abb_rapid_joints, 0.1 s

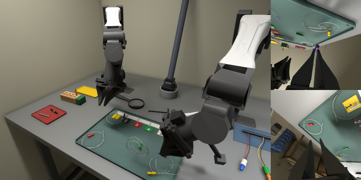R joints 36 2 109 43 103 -28, 377 -144 108, 48 7 -87, -77 50 -39, 18. L joints 10 19 101 37 43 -59, 448 135 69, 14 -76 -63, 98 19 -2, 7. Camera 751 217 422, -77 -44 -46, -49 87 -1
T_ROB_R: MoveAbsJ [35.8,1.9,108.5,43.4,103.1,-27.9], vmax, fine, tool0;
T_ROB_R: g_MoveTo 18.4;
T_ROB_L: MoveAbsJ [9.7,19.0,101.4,37.1,43.4,-59.1], vmax, fine, tool0;
T_ROB_L: g_MoveTo 6.8;

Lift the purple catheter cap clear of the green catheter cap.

T_ROB_R: MoveAbsJ [42.0,8.7,103.3,45.8,105.1,-38.6], vmax, fine, tool0;
T_ROB_L: MoveAbsJ [9.7,19.0,101.5,36.3,42.3,-59.1], vmax, fine, tool0;
T_ROB_L: g_MoveTo 3.2;
